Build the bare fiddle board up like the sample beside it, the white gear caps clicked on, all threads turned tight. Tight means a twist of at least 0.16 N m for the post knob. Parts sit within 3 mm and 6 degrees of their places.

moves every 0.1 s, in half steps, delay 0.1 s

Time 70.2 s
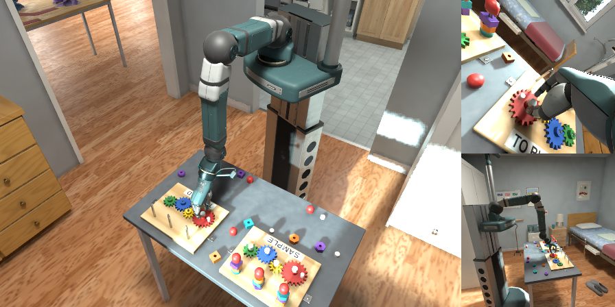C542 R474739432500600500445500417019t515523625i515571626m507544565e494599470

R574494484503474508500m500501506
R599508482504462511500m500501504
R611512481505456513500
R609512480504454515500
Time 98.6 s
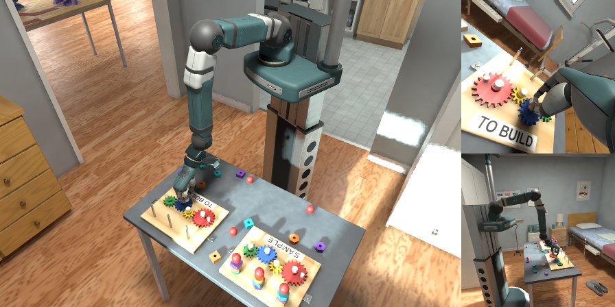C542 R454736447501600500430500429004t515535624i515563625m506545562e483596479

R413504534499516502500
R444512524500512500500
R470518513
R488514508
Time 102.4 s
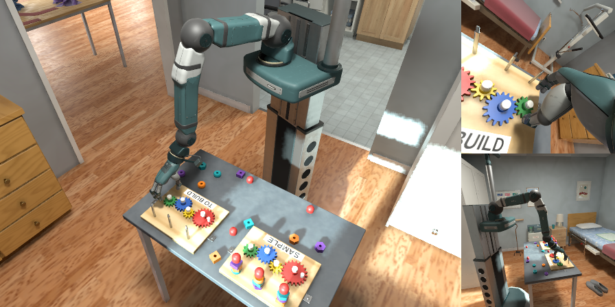C542 R440734452500600500423500437064t515509624i521587625m504588625e476596487

R539466451495494496500i500498500m500501500
R551478433493494495500t500507500i500496500m500499500
R560488422492494494500t500501500i500499500
R565496415490494493500t500506500i500495500m500496500
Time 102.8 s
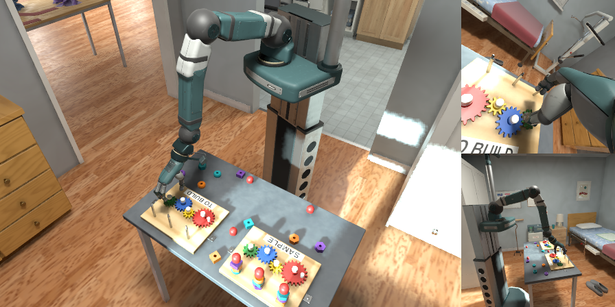C542 R447727443502600497425499434056t515512624i521584625m504584625e482590483

R569500412489496491500t500497500i501500500m500499500
R569502412489498491500
R569502412488498488500
R569500412488498488500
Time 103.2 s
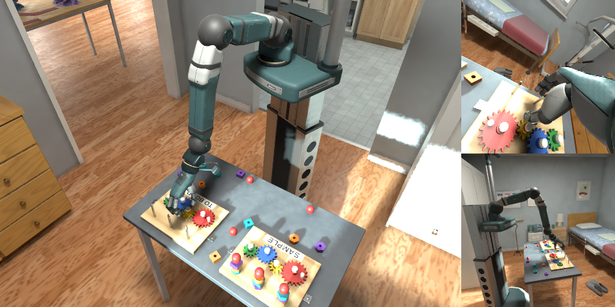C542 R461727425508599490427499431053t515514624i521582625m504582625e491591474

R569502412490498489500
R567508416491496490500t500499500
R564514419491496492500
R555524430494496493500
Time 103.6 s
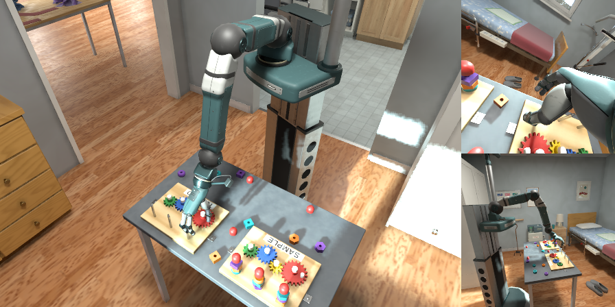C542 R475727407516597483428500430055t515512624i522582625m504582625e501595467

R544536445495496496500
R529550464497498497500
R514560482
R505552493
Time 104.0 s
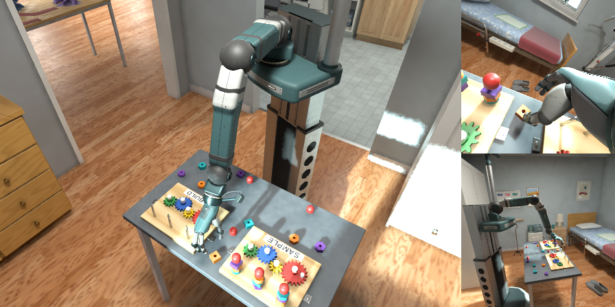C542 R485735395521596480430500428056t515512624i522582625m504582625e506605462

R503538499
R501520503
R499506502499500502500
hold
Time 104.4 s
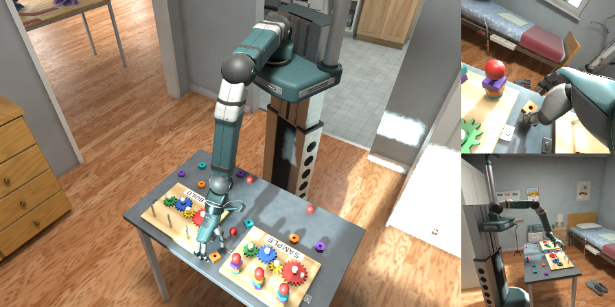C542 R486743394521596480430500428056t515512624i522582625m504582625e507613461

R500500500500500500500
R500502500t500505500i500495500m500495500
R500514500
R497526501t500505500i500495500m500495500
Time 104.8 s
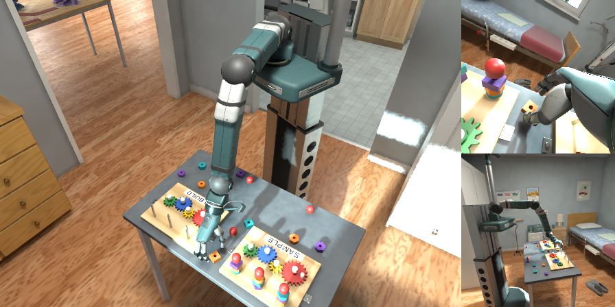C542 R486744394521596480430500428052t515513624i522580625m504580625e507614461

R498532499t500504500i500495500m500495500
R500530500t500504500i500495500m500495500
R500522500t500504500i500495500m500495500
R499514502t500504500i500495500m500495500
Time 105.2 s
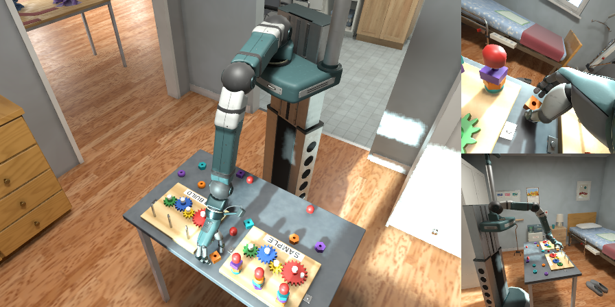C542 R486750394521596480430500428040t515518624i521574625m504574625e507620461

Rt500504500i500495500m500495500
R500502500t500504500i500495500m500495500
Rt500504500i500495500m500495500
Rt500504500i500495500m500495500
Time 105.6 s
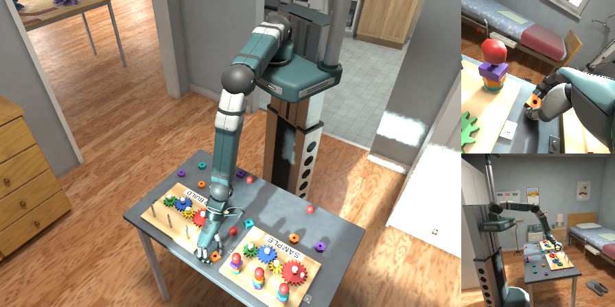C542 R486751394521596480430500428030t515523624i521568625m504568625e507622461

Rt499500500i500499500m500495500
Rt500499500m500498500
Rt500506499i499496499
R499498502t501513498i499493498m500499499
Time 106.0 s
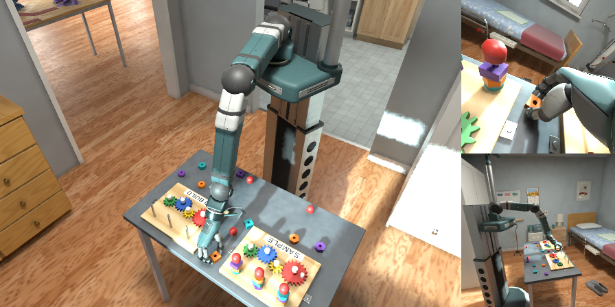C542 R486751394521596480430500428028t515522625i522567626m504564626e507622461

R499486502t501516496i499491497m500497498
R497470501t501514497
R491446507500502500500i500490497m500495498
R481428514500504500500t501513497i500490498
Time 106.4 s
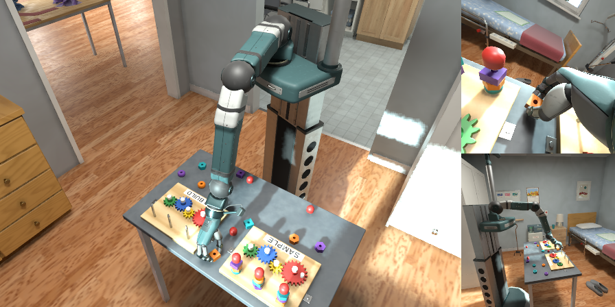C542 R485747394521596480430500428025t515525624i521566625m504565625e506619461

R465422526500508500500
R449428537500512500500
R434438547500516500500
R427448553500516500500
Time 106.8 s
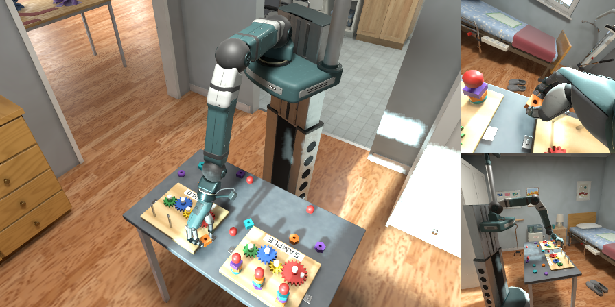C542 R477732400519596478425500433025t515525624i521565626m504565625e503603464

R430460550502516501500
R440474544503514499500
R457494529500510500500
R475508517500506500500
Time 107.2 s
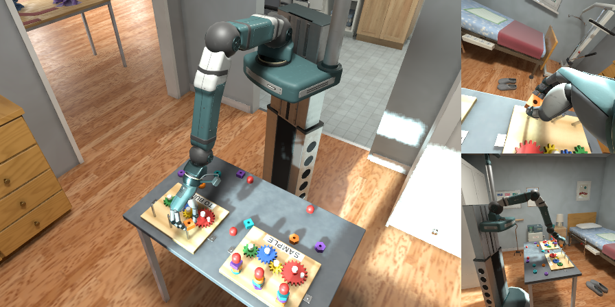C542 R463724410517596476419500442025t515525624i521565626m504565625e495594470

R490510509
R496504505
hold
hold
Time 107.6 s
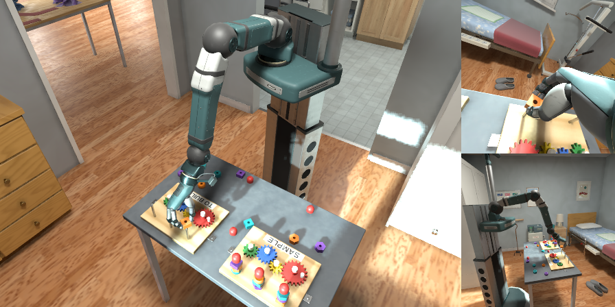C542 R461726411517596476418500443025t515525624i521565626m504565625e493595471

R498504499
R498508499
R500516500
R500522500
